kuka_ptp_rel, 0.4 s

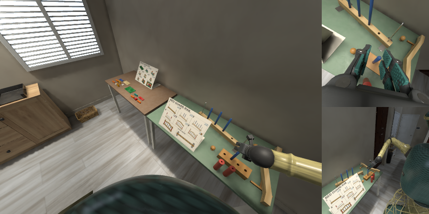R joints 113 69 40 139 -150 -65 -81, 597 -330 246, 62 -11 -77, -18 -98 0, 32. Torso joints 789. Base. Camera 127 27 884, 69 26 -68, 35 -94 0

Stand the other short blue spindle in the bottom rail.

PTP_REL {A1 -1.12, A2 2.03, A3 -1.96, A4 -0.64, A5 -3.10, A6 1.41, A7 0.09}
SET_base({forward 0.1, left 0.0, turn_left 0.05})
